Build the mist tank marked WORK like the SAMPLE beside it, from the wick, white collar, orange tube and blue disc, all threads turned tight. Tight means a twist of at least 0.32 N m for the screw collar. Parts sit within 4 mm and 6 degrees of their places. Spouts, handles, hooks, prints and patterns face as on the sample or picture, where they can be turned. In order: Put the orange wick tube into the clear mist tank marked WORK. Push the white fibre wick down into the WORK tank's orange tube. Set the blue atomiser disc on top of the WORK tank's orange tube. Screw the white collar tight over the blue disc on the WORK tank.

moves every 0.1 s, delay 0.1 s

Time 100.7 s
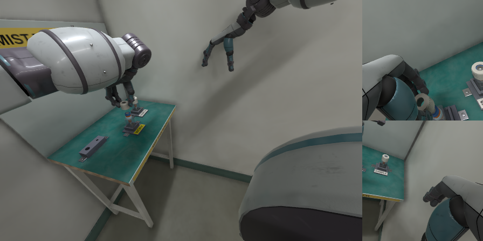C538 R547535409500600500425499567119t521486652i530630654m506630655e627457300 L435575380500600500600500490031t522468653i534416655m509415654e412523274

L500515500t501491498e499505500
L500512500i499505499m500504499e499506500
L500512500t501492498i499504499e499506500
L500512500
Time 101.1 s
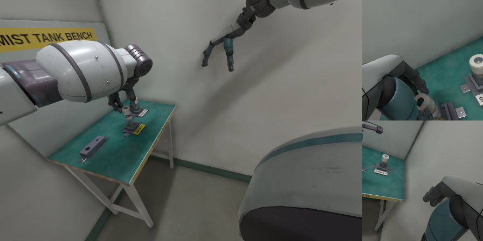C538 R546536409500600500425499567119t521486652i530630654m506630655e626458301 L435582380500600500600500490032t522468653i534416655m509415655e411526274

L500512500
L500511500t500491498
L500507500t500490498i500505499m500505498
L500503500t501489498i499506499
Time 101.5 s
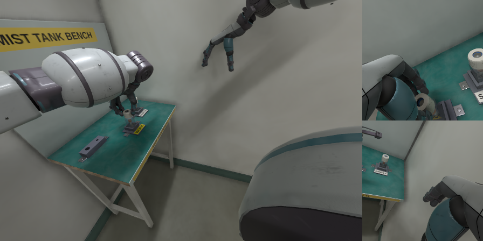C538 R547536409500600500425499567119t521486652i530630654m506630655e627457301 L435586380500600500600500490032t522468653i533416655m509416654e411528274

Lt501486497i499507498m500506498
Lt501484496i499508498m500507498
L500503500500503500500t501483496
L500503500500517500500m500508498
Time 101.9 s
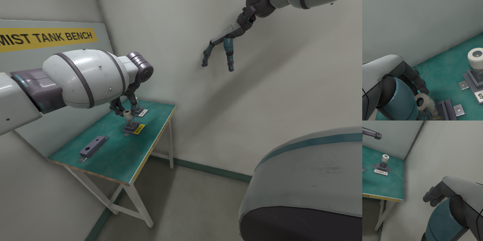C538 R547536409500600500425499567119t521486652i530630654m506630655e626457301 L435586380500600500599500489031t522468653i534417654m509416654e410528274

L500503500500534500500t501483496e471495476
L500503499500547499500
L499503498500554499500e458502461
L499503498500555499500
